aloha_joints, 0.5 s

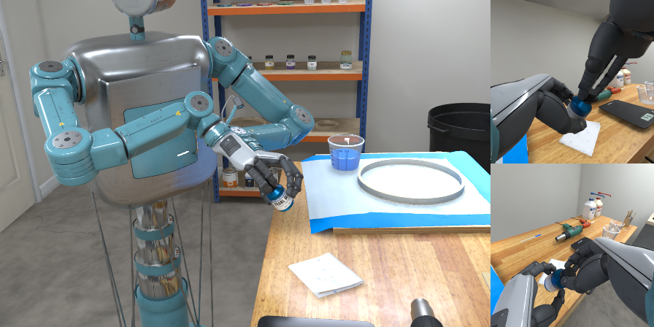R joints 75 17 -78 109 30 -83 119, 497 57 202, 17 56 -81, 94 -33 -3, 18, tips 16 30 124, 24 62 125, 6 65 125. L joints 43 34 -72 124 -27 -83 117, 501 89 161, 68 -36 -64, -72 -51 -47, 40, tips 15 -18 124, 21 -73 125, 4 -73 125. Torso joints 397. Camera 1312 -589 660, -75 54 -37, 60 80 -4
[0.752, 0.596, -1.262, 2.160, -0.474, -1.445, 2.034, 0.42, 0.015, -0.018, 0.124, 0.021, -0.073, 0.125, 0.004, -0.073, 0.125, 1.308, 0.300, -1.364, 1.904, 0.523, -1.441, 2.080, 0.19, 0.016, 0.030, 0.124, 0.024, 0.062, 0.125, 0.006, 0.065, 0.125, 0.397]

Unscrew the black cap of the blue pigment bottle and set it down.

[0.752, 0.596, -1.262, 2.161, -0.475, -1.444, 2.035, 0.21, 0.019, -0.057, 0.111, 0.020, -0.048, 0.118, 0.004, -0.061, 0.121, 1.308, 0.300, -1.363, 1.904, 0.522, -1.441, 2.081, 0.04, 0.018, 0.053, 0.116, 0.022, 0.051, 0.121, 0.005, 0.053, 0.120, 0.397]
